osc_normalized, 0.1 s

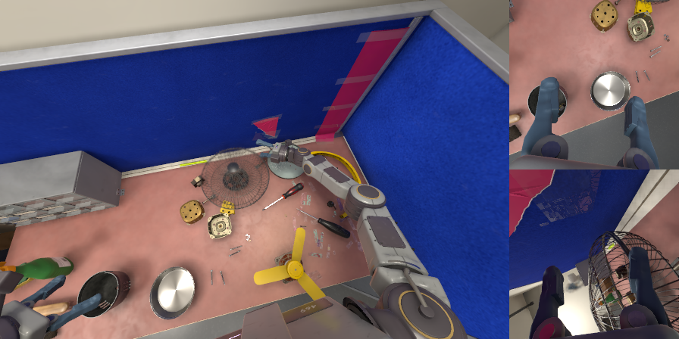R 584 -156 98, 61 75 -25, -23 -14 -96, 72. L 240 342 343, 36 -22 -91, -62 -78 -5, 72. Base. Head -17 66. Camera 217 -17 751, 39 -12 -91, -29 -96 0

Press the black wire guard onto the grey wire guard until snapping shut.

[-0.026, -0.044, 0.037, -0.021, -0.022, 0.014, -0.75, 0.000, 0.000, 0.000, 0.000, 0.000, 0.000, -1.00, 0.000, 0.000, 0.000, 0.000, 0.000]
